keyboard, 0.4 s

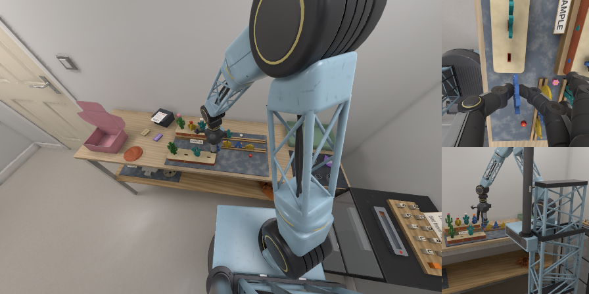R -31 695 506, 1 100 5, 14 -5 99, 0, tips 0 -13 176, 30 97 176, 0 11 178, -30 97 176. Camera 1650, 0 81 59, 100 0 0

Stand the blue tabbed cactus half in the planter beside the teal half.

> a39 f25 s8 x1
